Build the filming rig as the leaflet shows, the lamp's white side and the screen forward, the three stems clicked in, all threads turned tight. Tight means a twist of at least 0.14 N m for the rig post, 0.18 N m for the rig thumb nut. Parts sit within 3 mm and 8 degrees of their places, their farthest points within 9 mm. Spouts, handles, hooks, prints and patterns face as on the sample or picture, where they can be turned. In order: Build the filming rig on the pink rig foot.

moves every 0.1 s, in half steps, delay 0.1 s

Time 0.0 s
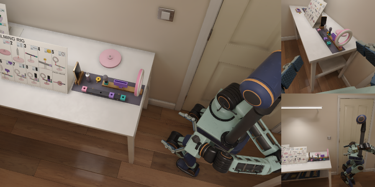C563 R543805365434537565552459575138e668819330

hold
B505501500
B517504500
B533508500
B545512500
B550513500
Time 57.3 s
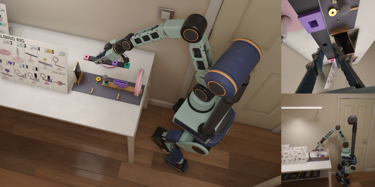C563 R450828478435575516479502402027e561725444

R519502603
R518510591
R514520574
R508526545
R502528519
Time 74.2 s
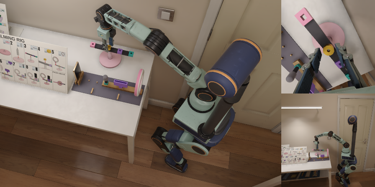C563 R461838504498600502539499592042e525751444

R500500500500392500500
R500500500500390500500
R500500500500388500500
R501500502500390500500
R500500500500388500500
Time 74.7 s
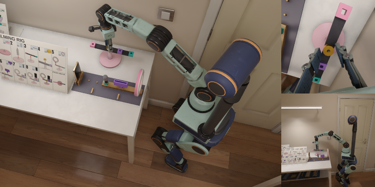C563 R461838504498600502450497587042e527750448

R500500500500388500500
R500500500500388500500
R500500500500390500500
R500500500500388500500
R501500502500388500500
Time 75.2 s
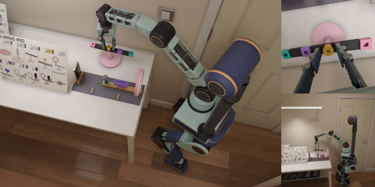C563 R461837504497600502401498489042e532749454

R501500502500390500500
R500500500500388500500
R500500500500388500500
R500500500500388500500
R500500500500388500500
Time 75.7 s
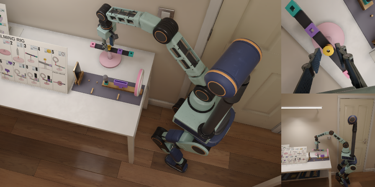C563 R461837505497600502450500413042e535748458

R500500500500388500500
R500502500500390500500
R500502500502390499500
R500500500502388499500
R500498500500388500500
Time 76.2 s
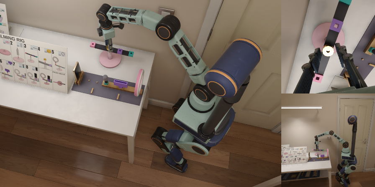C563 R461837505498600502559503419042e538750464

R500500500500388500500
R500500500500388500500
R500500500500390500500
R501500502500388500500
R500500500500386500500
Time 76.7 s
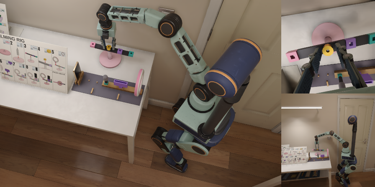C563 R461837505497600502599502511042e541752469

R500500500500388500500
R500502500500390500500
R501500502500396500473
R500500500500436500500
R500500500500478500500
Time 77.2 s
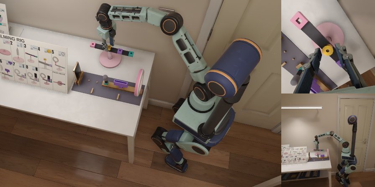C563 R461837505498600502553499585033e544755474

hold
hold
hold
R501500502500508500500
R501500502500548500500
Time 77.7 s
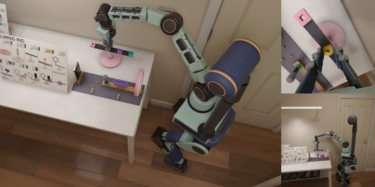C563 R461837505497600502553500584027e544755474

R500500500500590500500e495494491
R500500500500608500500
R501500502500612500500
R501500502500612500500
R501500502500612500500
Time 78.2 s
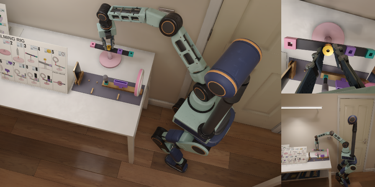C563 R461837505497600502599502516027e542753471

R501500502500612500500
R501500502500612500500
R501500502500610500500
R501500502500612500500
R501500502500612500500
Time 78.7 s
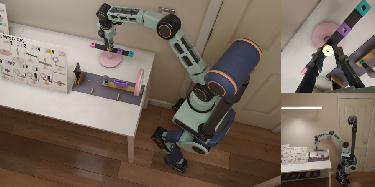C563 R461837505497600502555503417027e538750464

R503500500500614500500
R503500500500612500500
R503500500500612500500
R503500500499610498500
R502500499499612498500
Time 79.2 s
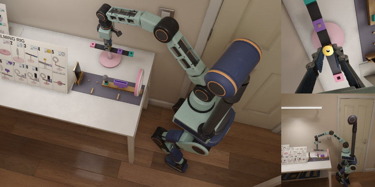C563 R461837505497600502464501407027e536749460

R502502499500612500500
R502502499500612500500
R502500499500612500500
R502500499498612501500
R502500499498612501500
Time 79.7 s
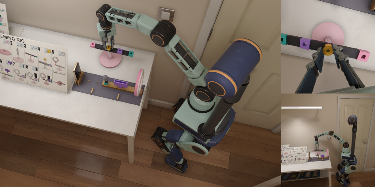C563 R461838505497600502400497495027e531749453

R502500499500612500500
R502500499500612500500
R502500499500612500500
R499500498500612500500
R499500498500612500500
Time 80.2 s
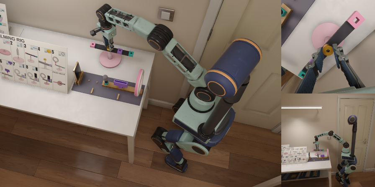C563 R461838505497600502446497584027e528750448

R499500498500612500500
R500500500500612500500
R500500500500610500500e491504489
R500500500500604500500
R500500500500566500500
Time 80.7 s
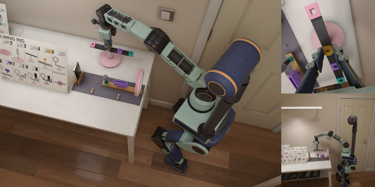C563 R461838504498600502536499593027e525751445

hold
hold
hold
R500500500500500500515
hold
hold
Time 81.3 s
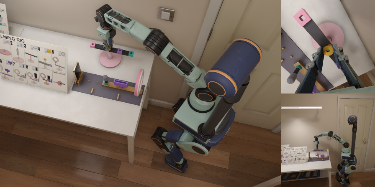C563 R461838504498600502553500585029e524751444

hold
hold
hold
R500500500500474500500
R500500500500430500500
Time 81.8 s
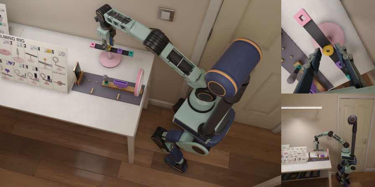C563 R461838504498600502551500586042e524751444

R500500500500400500500
R500500500500392500500
R500502500500388500500
R500500500500388500500
R500500500500388500500
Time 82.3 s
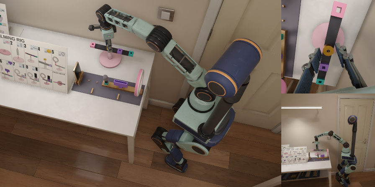C563 R461838504498600502452497587042e528750448

R500500500500388500500
R500500500500388500500
R500500500500388500500
R500500500500390500500
R500500500500388500500
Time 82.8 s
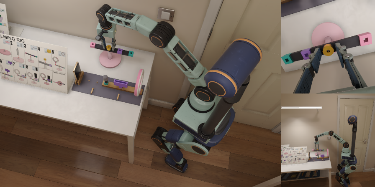C563 R461838504497600502401497512042e531749452

R500500500500388500500
R500500500500388500500
R500500500500390500500
R500500500499390498500
R500500500499390498500
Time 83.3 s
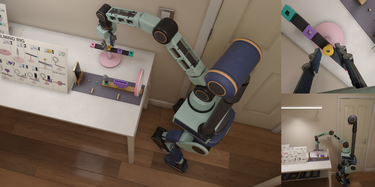C563 R461838504497600502448500414042e535749459

R501500502500388500500
R500500500501388502500
R500500500500388500500
R500502500500388500500
R500500500500388500500
